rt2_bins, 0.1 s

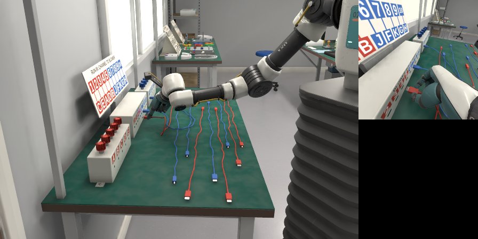R 430 -641 56, 44 -27 -86, -51 -86 1, 5, tips 16 32 124, 17 58 126, 7 45 63, -10 43 56, -22 41 51. Base. Camera 878 552 507, -41 -84 -35, -90 44 -1

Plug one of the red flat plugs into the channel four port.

0 128 128 128 128 128 128 255 128 126 130 128 130 129 128 128 128 128 128 128 128 128 128 128 128 128
